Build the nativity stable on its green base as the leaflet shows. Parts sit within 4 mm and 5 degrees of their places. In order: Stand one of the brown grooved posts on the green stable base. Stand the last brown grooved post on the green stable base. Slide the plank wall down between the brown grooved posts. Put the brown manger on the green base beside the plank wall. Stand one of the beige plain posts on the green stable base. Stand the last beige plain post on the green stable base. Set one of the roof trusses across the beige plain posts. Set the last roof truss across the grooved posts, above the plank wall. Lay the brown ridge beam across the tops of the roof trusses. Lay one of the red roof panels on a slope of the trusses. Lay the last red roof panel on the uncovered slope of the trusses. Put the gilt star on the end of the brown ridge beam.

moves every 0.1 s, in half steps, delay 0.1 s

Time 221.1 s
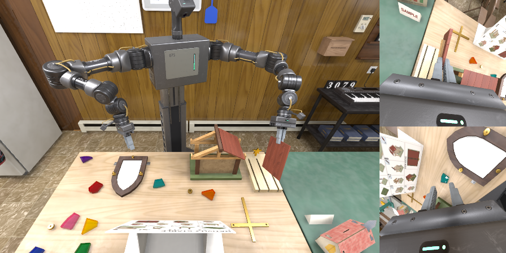C538 R429659408523591466440541569031e355578442 L610647409488578438404475488005e628585515

L446456517452486529500
L442456523452486529500
L438460531454484530500
L433462537454484530500
L427464545455484531500
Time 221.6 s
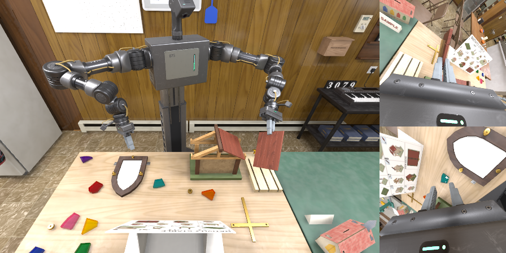C538 R429659408523591466440541569031e355579442 L597636415483544412415449491005e634598535

L419466551457482530500
L413468559458480531500
L404474568463480532500
L399482574467480533500e435640502
L397492577472478529500e397672493
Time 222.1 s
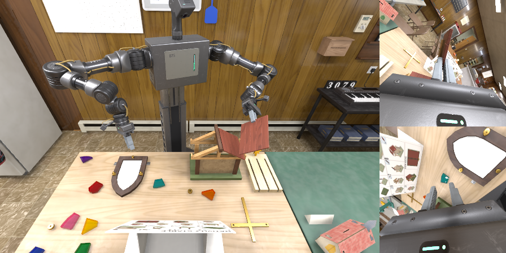C538 R429659408523591466440541569031e355578442 L576628429492508401431427500005e628622542

L396502579476474527500e354698493
L395514576482474524500
L395524570487476520500e281684527
L394536562493480512500e283644551
L389544551497486508500e302600569
